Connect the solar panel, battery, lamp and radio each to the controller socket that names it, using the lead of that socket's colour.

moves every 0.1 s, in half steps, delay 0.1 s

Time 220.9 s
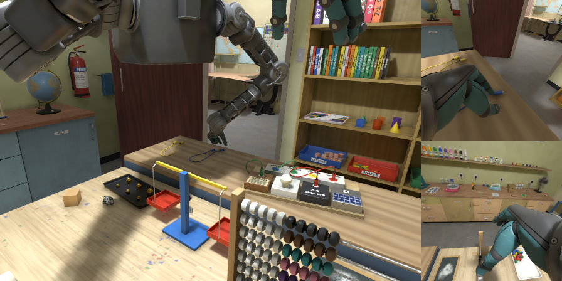C519 R531493343539589522553498415096t515488623i521606624m504606625r487607622e422499364 L515619581550579535561496421013t515473624i515433626m506457574r490460566e569525562

L478514522509504496500
hold
hold
hold
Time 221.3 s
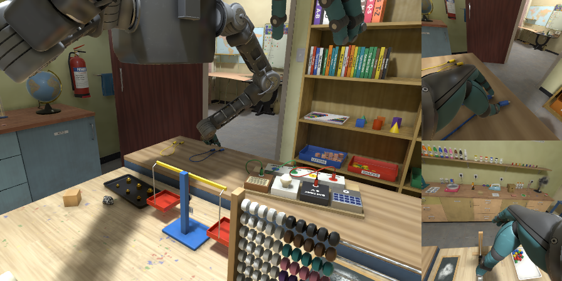C519 R531493343539589522553498415096t515488623i521606624m504606625r487607622e422499364 L509622586555574539558500419013t515473624i515433626m506457574r490460566e562532559

hold
hold
L510508511
L520518521502498499500
L530530534
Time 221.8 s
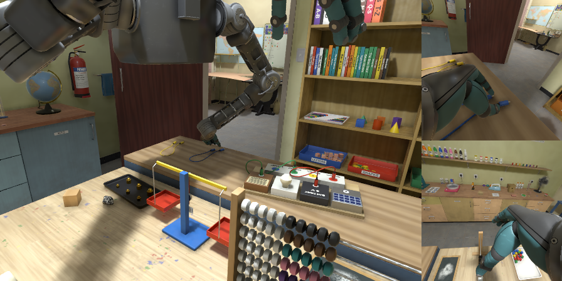C519 R531493343539589522553498415096t515488623i521606624m504606625r487607622e422499364 L510622587554575539558500419013t515473624i515433626m506457574r490460566e563532560

L531536536501496502500
L522538527
L512534514500498500500
L501528502
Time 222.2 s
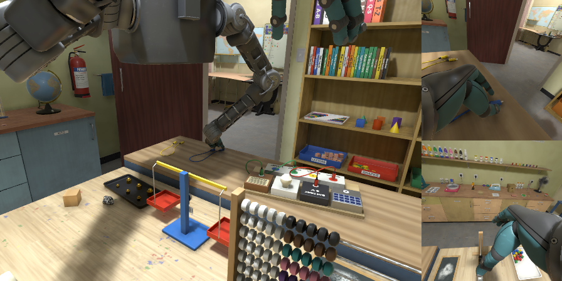C519 R531493343539589522553498415096t515488623i521606624m504606625r487607622e422499364 L515629593553574541560501420013t515473624i515433626m506457574r490460566e563531561

L500518500
L503512496
hold
Lr501499500
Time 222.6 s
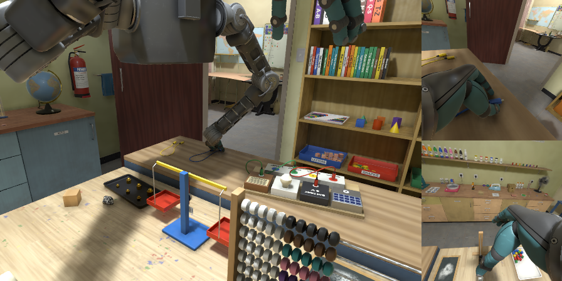C519 R531493343539589523553498415096t515488623i521606624m504606625r487607622e422499364 L515632594552575541560502420013t515473624i515433626m506457574r489460566e561533560

hold
hold
L504508494t500496501i500507500
hold
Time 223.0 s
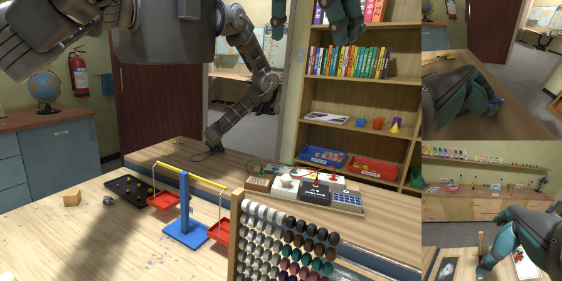C519 R531493343539589523553498415096t515488623i521606624m504606625r487607622e422499364 L515632594552575541560502420013t515473624i515433626m506457574r490460566e562532560

L503508492t500496500i501507499
Lt500494500i501507500
Lt500494500i501506500
Li501505500
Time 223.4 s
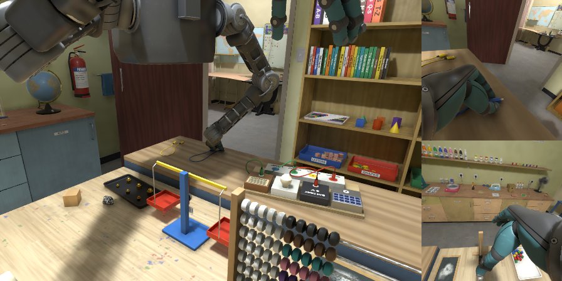C519 R531493343539589522553498415096t515488623i521606624m504606625r487607622e422499364 L515631594552575541560502420004t515468625i516441626m506457574r490460566e562532560

Lt500496498i501505498
L502508495t500490496i501511495m500500498r500500498
Lt501483494i502517493m500500497r500500497
Lt502482494m500500497r500500497
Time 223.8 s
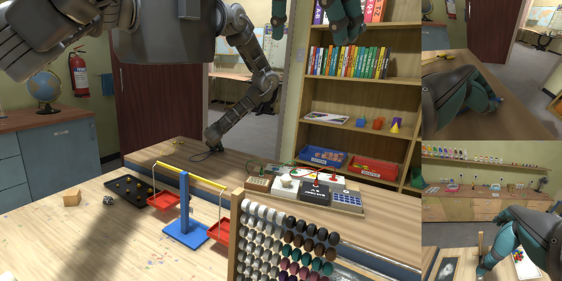C519 R531493343539589522553498415096t515488623i521606624m504606625r487607622e422499364 L515631594552575541560502420001t515467625i516444626m506457574r490460565e562532560

Lm500500497r500500497
Li503516493m500500497r500500497
Lm500500497r500499497
Lm500500497r501499497
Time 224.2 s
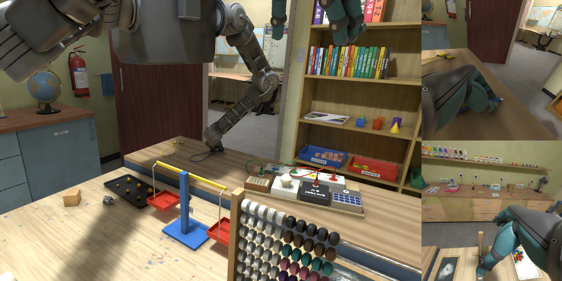C519 R531493343539589522553498415096t515488623i521606624m504606625r487607622e422499364 L515632594553575541560501420000t515466624i516444625m506457570r490460561e562533560

hold
Lm500500497r500499498
hold
Lm500500497r500499499
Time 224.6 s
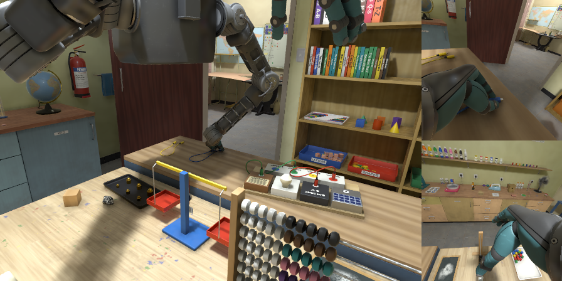C519 R531493343539589522553498415096t515488623i521606624m504606625r487607622e422499364 L515632594553574541560501420000t516466624i516444625m506456567r490459557e561533560

hold
L502504495m500499498r500498499
L502500495
L504486494
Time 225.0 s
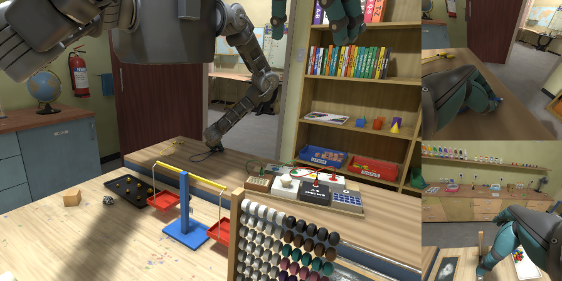C519 R531493343539589522553498415096t515488623i521606624m504606625r487607622e422499364 L515632594553574541560501420001t516466624i516444625m507456564r490458556e561533560

L506468490496498502500
L512446483493496504500t501488496i502511496
L521426474488494504500t501492498i501507498
L529420459482492504500
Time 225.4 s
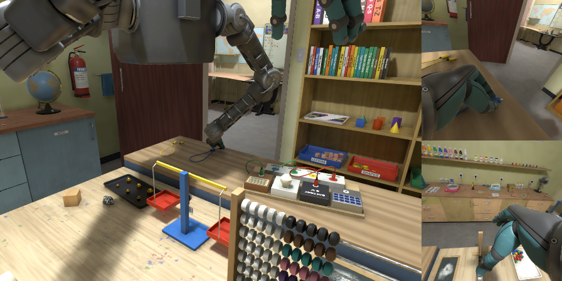C519 R531493343539589522553498415096t515488623i521606624m504606625r487607622e422499364 L516626592552576540561500421001t515466624i516444625m507455563r490457556e565528562

L539426445477488507500t501491497i501509497e555402533
L548440431471484510500t501489497i502512496
L556452420465482511500t501487496i502513495
L559460417463482512500t502486495i503515494
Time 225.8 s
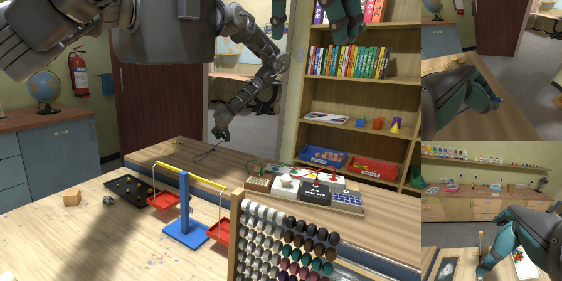C519 R531493343539589522553498415096t515488623i521606624m504606625r487607622e422499364 L523612581545584532568491427001t515466624i516444626m507455563r490457556e576509569

L563464415462482513500t503484494i503516493
L563468412460480513500t503483494
L563470411460480513500
L561476411458478514500
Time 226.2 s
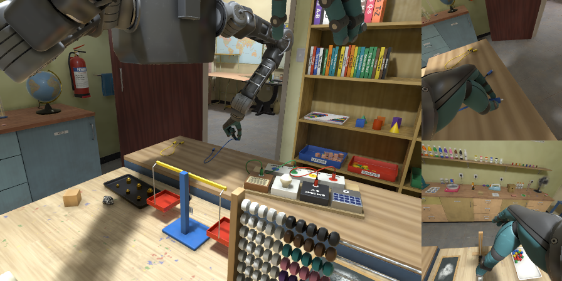C519 R531493343539589522553498415096t515488623i521606624m504606625r487607622e422499364 L535604564534593514578480440001t515466624i517445625m507455563r490457556e578487578

L560484410456476515500
L561492411454474516500t502485495i502514495
L560498410453474517500t503483494i503516494
L558502411451474518500
